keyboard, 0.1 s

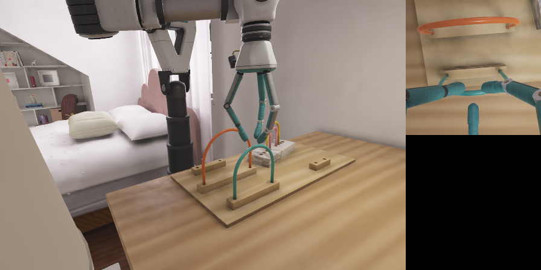R 113 148 479, 0 100 0, 100 0 -3, 26, tips 0 -19 199, 17 10 199, -16 9 200. Camera 1135, -1 28 96, 100 4 0

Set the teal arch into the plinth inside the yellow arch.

> f7
